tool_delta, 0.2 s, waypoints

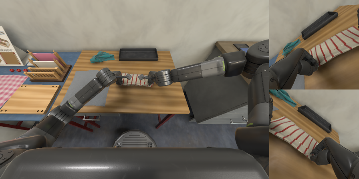R 105 512 383, -8 100 3, 0 -3 100, 0, tips 14 38 125, 20 51 126, 4 50 125, -12 47 122, -28 49 110. L -101 513 385, 8 100 3, 0 3 -100, 0, tips 15 -41 124, 22 -48 125, 4 -49 126, -12 -47 122, -27 -49 109. Base. Head 0 54. Camera 1358, 0 84 54, 100 0 0

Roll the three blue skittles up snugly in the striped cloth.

R500490502500500500500t503517494i500489496m500498499r500500500l500500500 L500510502t502486494i498508497m500507497r500500500l500500500 B500500500
